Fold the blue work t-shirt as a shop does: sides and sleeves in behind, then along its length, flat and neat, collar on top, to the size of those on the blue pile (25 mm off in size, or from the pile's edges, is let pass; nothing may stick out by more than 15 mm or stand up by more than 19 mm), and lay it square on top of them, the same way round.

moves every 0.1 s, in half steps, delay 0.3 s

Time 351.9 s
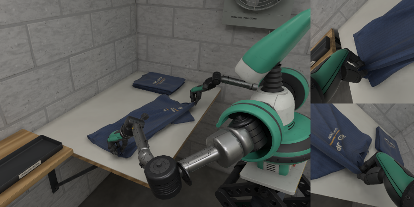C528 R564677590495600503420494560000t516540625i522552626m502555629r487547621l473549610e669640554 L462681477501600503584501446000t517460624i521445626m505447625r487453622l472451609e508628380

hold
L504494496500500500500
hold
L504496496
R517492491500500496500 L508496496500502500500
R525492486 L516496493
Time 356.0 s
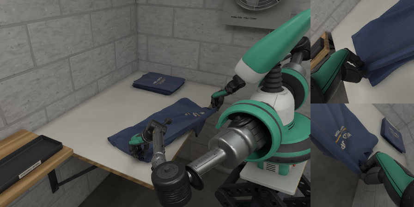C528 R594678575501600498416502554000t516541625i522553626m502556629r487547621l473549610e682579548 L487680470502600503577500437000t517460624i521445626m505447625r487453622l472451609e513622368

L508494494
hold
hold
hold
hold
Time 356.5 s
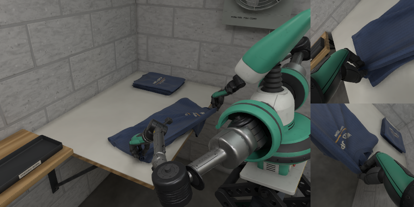C528 R594678575501600498416502554000t516541625i522553626m502556629r487547621l473549610e682579548 L487680470502600503577500437000t517460624i521445626m505447625r487453622l472451609e513622367

R525496486 L512494493500502500500
R533496482498500494500 L518494493
R537496480 L521494491
R539496482 L521496491500502500500
R527496488 L518498493500504500500
R518502493498500498500 L512500497
R508502496 L506500500
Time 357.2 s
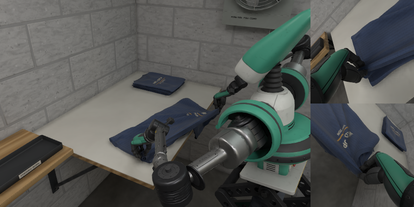C528 R599678573503600497416504554000t516542624i522553627m502555629r487547621l473549610e683576545 L490680469502600503577500436000t517460624i521445626m505447625r487453622l472451609e513621367

R504500498
hold
hold
hold
hold
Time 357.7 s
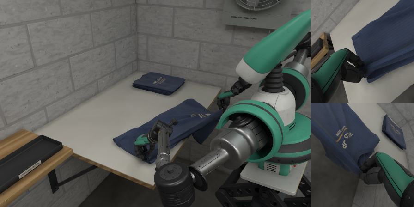C528 R603678571504600497416505554000t516542624i522553627m502555629r487547621l473549610e683573543 L493680468502600503576500435000t517460624i521445626m505447625r487453622l472451609e514621365

hold
hold
hold
hold
hold
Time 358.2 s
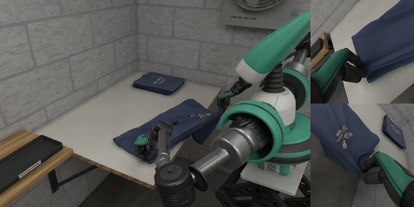C528 R603678571504600497416505554000t516542624i522553627m502555629r487547621l473549610e683573543 L493679468502600503576500435000t517460624i521445626m505447625r487453622l472451609e514621365

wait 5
R500494500 L500494498
R500488500 L500488498500500502500
R500478500502500502500 L500478500502500502500
R498470502 L498468500502500502500
R496458502502502504500 L498456500502500504500
R496450502502502504500 L498450498502500504500
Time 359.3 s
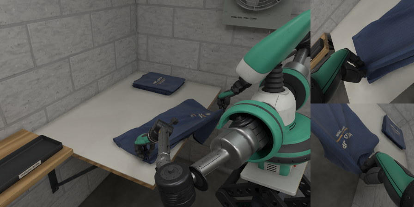C528 R603677571504600497416505554000t516542624i522553627m502555629r487547621l473549610e683571542 L493678468502600503576500435000t517460624i521445626m505447625r487453622l472451609e514620365

R494442504504502504500e463432456 L498442498504500504500
R494438504504502504500e455428449 L496438500504500504500
R492436504502502506500e473444448 L496434500502498504500
R490434507502502506500e532494460 L496432498502498504500
R489434509504502506500e557532484 L496430500504500504500
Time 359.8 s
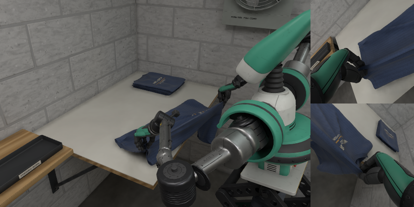C528 R602665572501600500416501555000t516542624i522553627m502555629r487547621l473549610e678559534 L493667468499600506576505435000t517460624i521445626m505447625r487453622l472451609e515617363

R490440505502500506500e560546494 L496434500504500504500
R496460502e534532498 L498458500
R498486500e508518504 L498488500
Re496506504
Re494504506
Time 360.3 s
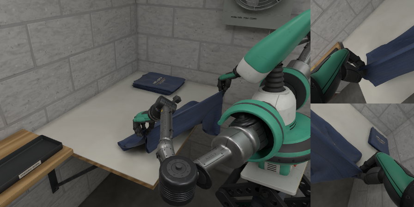C528 R599648574496600503418495556000t516542624i522553627m502554629r487547621l473549610e685557525 L491648468495599509576510436000t517460624i521445626m505447625r487453622l472451609e515613363

Re494504506
Re496504506
R502480500
hold
R496476500e504510502 L498484500500500502500
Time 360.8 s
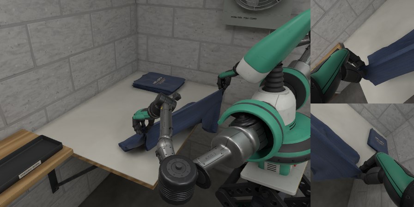C528 R598646574496600503418495556000t516542624i522553627m502554629r487547621l473549610e687559525 L491647468495599509576510436000t517460624i521445626m505447625r487453622l472451609e515613363

R490458505502500504500e520528505 L496456500502500504500
R489438509504502506500e534544506 L494436500504500504500
R489434509504502506500e524538505 L496430498504500504500
R487432509504502506500e510520501 L496432500504500504500
R485434509504502506500 L492434500504500504500
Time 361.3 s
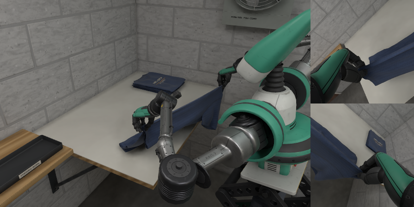C528 R597639574495600504418493556000t516542624i522553627m502554629r487547621l473549610e691562524 L491643469494599510576511436000t517460624i521444626m505447625r487453622l472451609e515612363

R483432509504502506500 L490432501502500506500
R483434509504502506500 L492430500502498506500
R483434513504502506500 L494432500504498506500
R483436513504502508500 L492432500504500506500
R481436513504502508500 L490432501504500506500
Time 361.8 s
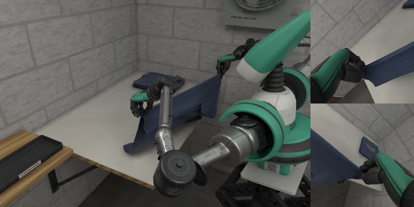C528 R593621577490599508419487558000t516542624i522553627m502554629r487547621l473549610e695567524 L489625469489599513575517436000t517460624i521444626m505447625r487453622l472451609e513610366

R479434513504502506500e485488509 L488432501504498506500
R477434513504502506500e480484507 L490434501504500504500
R475434516504502508500e481484509 L490434501504500504500
R475434516504502508500 L488434501504500506500
R475434516504502508500 L488432501504498506500
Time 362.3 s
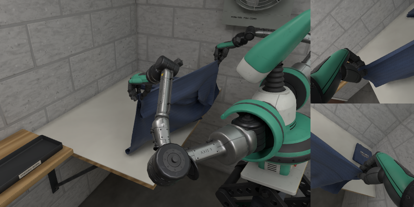C528 R588603580484598513422480559000t516542624i522553627m502554629r487547621l473549610e693566526 L486606469484597517575523438000t517459623i521444626m505447625r487453622l472451609e509608372

R475438518504502506500 L488434501504498506500
R473438518506502506500 L488436503504500506500
R475442516504502506500 L488442503504500506500
R477446515504502508500e476480499 L488446501
R479452513504502506500 L490452499502498504500e497478514
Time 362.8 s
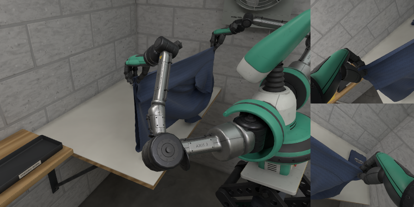C528 R581586584479596517424473559000t516542624i522553627m502554628r487547621l473549610e687562529 L483588470480596521574529440000t517459623i521444626m505447625r487453622l472451609e505605380

R483460511504502504500 L492460500502500506500
R487472509502500504500e489504515 L494470500502500504500
R492480506502500504500e497512518 L496480500
R496490504e501508512 L498488500
Re502502504 L500494500502500502500
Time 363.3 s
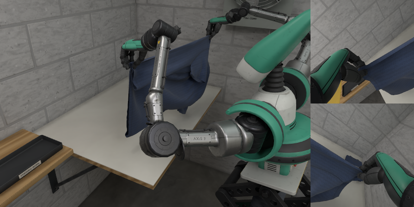C528 R574572588475595520426468559000t516542624i522553627m502554628r487547621l473549610e679556530 L480575470476594523573533441000t517459623i521444626m505447625r487453622l472451609e504599386

hold
hold
R502498500
hold
hold
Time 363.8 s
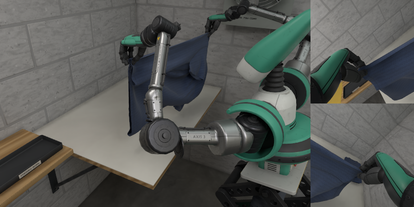C528 R573570589474594521427466559000t516542624i522553627m502554628r487547621l473549610e679558533 L479572471475594525573535441000t517459623i521444626m505447625r487453622l472451609e503598387

hold
hold
R500498500
hold
hold
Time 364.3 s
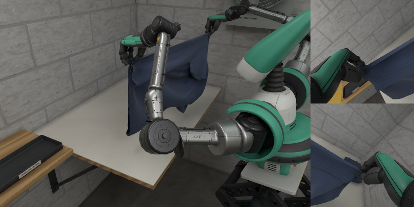C528 R573570589474594521427466559000t516542624i522553627m502554628r487547621l473549610e679558533 L479572471475594525573535441000t517459623i521444626m505447625r487453622l472451609e503598387

hold
hold
hold
hold
hold
